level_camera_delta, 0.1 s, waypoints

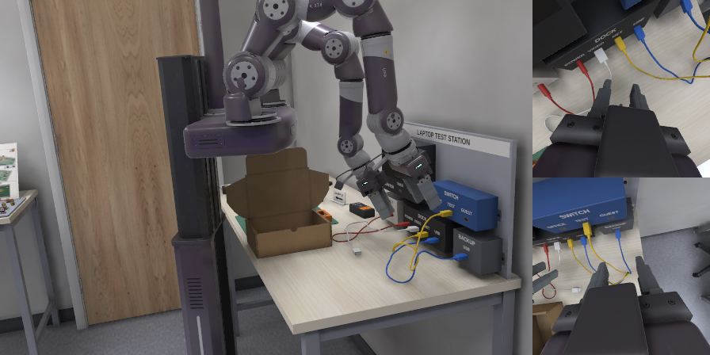R 356 329 1080, 45 88 11, 24 1 -97, 51. L 318 431 1314, 41 89 -20, -45 0 -89, 36. Base. Camera 540, -2 22 97, 100 7 0

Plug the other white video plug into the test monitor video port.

R501500500501500500500 L483503497500526500500 B500500500
